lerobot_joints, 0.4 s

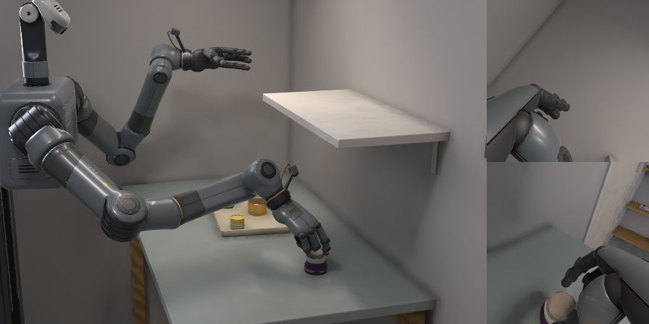R joints 41 37 -37 80 16 -78 106, 733 -268 64, 33 24 -92, 48 -88 -5, 31, tips 17 14 124, 26 79 125, 6 44 75, -13 40 67. L joints 25 34 1 136 13 -72 112, 584 236 454, 76 -64 -11, -64 -76 -5, 96, tips 17 13 122, 29 -106 124, 6 -107 125, -18 -107 121. Torso joints 589. Camera 403 -1861 754, 9 96 -28, 100 -10 0
{"right_j1.pos": 40.9, "right_j2.pos": 37.0, "right_j3.pos": -37.4, "right_j4.pos": 80.3, "right_j5.pos": 15.9, "right_j6.pos": -78.1, "right_j7.pos": 106.0, "right_grip.pos": 32, "right_thumb_x.pos": 16.8, "right_thumb_y.pos": 13.9, "right_thumb_z.pos": 123.6, "right_index_x.pos": 26.4, "right_index_y.pos": 78.6, "right_index_z.pos": 125.2, "right_middle_x.pos": 5.6, "right_middle_y.pos": 43.7, "right_middle_z.pos": 74.8, "right_ring_x.pos": -13.1, "right_ring_y.pos": 40.4, "right_ring_z.pos": 66.5, "left_j1.pos": 25.0, "left_j2.pos": 34.1, "left_j3.pos": 1.4, "left_j4.pos": 136.2, "left_j5.pos": 13.3, "left_j6.pos": -72.3, "left_j7.pos": 111.5, "left_grip.pos": 100, "left_thumb_x.pos": 16.8, "left_thumb_y.pos": 12.6, "left_thumb_z.pos": 122.0, "left_index_x.pos": 29.1, "left_index_y.pos": -105.9, "left_index_z.pos": 123.5, "left_middle_x.pos": 5.6, "left_middle_y.pos": -106.9, "left_middle_z.pos": 124.6, "left_ring_x.pos": -18.0, "left_ring_y.pos": -107.0, "left_ring_z.pos": 121.0, "t1.pos": 588.7}

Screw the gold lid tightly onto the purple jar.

{"right_j1.pos": 41.1, "right_j2.pos": 36.8, "right_j3.pos": -40.2, "right_j4.pos": 86.8, "right_j5.pos": 16.7, "right_j6.pos": -77.7, "right_j7.pos": 97.1, "right_grip.pos": 48, "right_thumb_x.pos": 16.8, "right_thumb_y.pos": 3.9, "right_thumb_z.pos": 123.6, "right_index_x.pos": 27.4, "right_index_y.pos": 88.6, "right_index_z.pos": 125.2, "right_middle_x.pos": 5.6, "right_middle_y.pos": 43.8, "right_middle_z.pos": 74.2, "right_ring_x.pos": -13.2, "right_ring_y.pos": 40.5, "right_ring_z.pos": 66.2, "left_j1.pos": 25.1, "left_j2.pos": 34.1, "left_j3.pos": 1.5, "left_j4.pos": 136.2, "left_j5.pos": 13.3, "left_j6.pos": -72.3, "left_j7.pos": 111.5, "left_grip.pos": 100, "left_thumb_x.pos": 16.8, "left_thumb_y.pos": 12.6, "left_thumb_z.pos": 122.0, "left_index_x.pos": 29.1, "left_index_y.pos": -105.9, "left_index_z.pos": 123.5, "left_middle_x.pos": 5.6, "left_middle_y.pos": -106.9, "left_middle_z.pos": 124.6, "left_ring_x.pos": -18.0, "left_ring_y.pos": -107.0, "left_ring_z.pos": 121.0, "t1.pos": 588.7}
